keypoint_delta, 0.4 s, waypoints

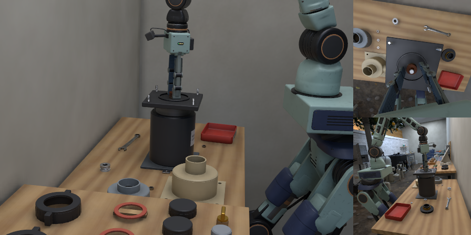R 7 332 1420, 0 100 0, -26 0 97, 48. Camera 571, 1 28 96, 100 -4 0

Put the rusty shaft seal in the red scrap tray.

R501500499489501539509500462
